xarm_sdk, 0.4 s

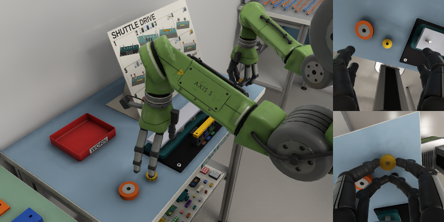R 423 -362 915, 0 0 -100, -97 23 0, 24, tips 18 -21 146, 18 19 146, -18 5 145, -18 -6 145. L 418 173 984, 5 1 -100, 26 -97 0, 124, tips 18 70 147, 18 -70 148, -18 -70 148, -18 69 148. Base. Camera 75 637 1530, 45 -67 -59, -82 -57 2
right.set_servo_cartesian([423.5, -362.2, 915.2, 179.9, 0.2, -103.3])
right.set_gripper_position(161)
right.move_thumb(18.5, -20.8, 146.1)
right.move_index(18.4, 19.0, 146.0)
right.move_middle(-18.4, 5.2, 145.1)
right.move_ring(-18.4, -5.7, 145.0)
left.set_servo_cartesian([418.3, 172.8, 984.2, 179.8, -2.7, 14.8])
left.set_gripper_position(835)
left.move_thumb(18.2, 70.0, 147.3)
left.move_index(18.4, -69.9, 147.7)
left.move_middle(-18.4, -69.9, 148.0)
left.move_ring(-18.4, 69.4, 147.8)
base.move(0.0, 0.0, 0.0)

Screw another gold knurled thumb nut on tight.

right.set_servo_cartesian([447.6, -264.1, 961.1, 179.9, 0.2, -88.6])
right.set_gripper_position(61)
right.move_thumb(18.5, -9.9, 142.4)
right.move_index(18.4, 3.4, 140.5)
right.move_middle(-18.4, -8.2, 137.6)
right.move_ring(-18.4, 7.8, 137.6)
left.set_servo_cartesian([410.5, 168.9, 954.7, 179.7, -1.7, 14.9])
left.set_gripper_position(739)
left.move_thumb(18.2, 64.7, 147.2)
left.move_index(18.4, -62.0, 147.6)
left.move_middle(-18.4, -62.2, 147.9)
left.move_ring(-18.4, 61.5, 147.2)
base.move(0.1, 0.0, 0.0)
